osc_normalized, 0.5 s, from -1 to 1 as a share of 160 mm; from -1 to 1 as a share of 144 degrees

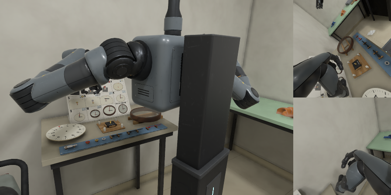R 316 -493 403, 80 38 -47, 38 -92 -9, 9, tips 18 28 107, 26 63 105, 6 44 73, -13 40 65. L 521 107 227, 22 7 -97, 8 99 9, 15, tips 17 -23 108, 26 -67 109, 6 -44 75, -13 -41 67. Base. Camera -386 534 483, 70 -66 -27, -68 -73 1

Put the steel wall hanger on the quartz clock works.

[0.000, 0.000, 0.000, 0.000, 0.000, 0.000, 0.46, 0.000, 0.013, -0.005, 0.000, 0.001, -0.004, 0.000, 0.000, 0.000, 0.000, 0.000, 0.000, -0.270, 0.497, -0.370, 0.108, -0.010, -0.271, 0.71, 0.001, -0.006, -0.001, -0.002, -0.001, -0.007, 0.000, 0.000, 0.000, -0.001, -0.004, -0.009, 0.000, 0.000, 0.000]
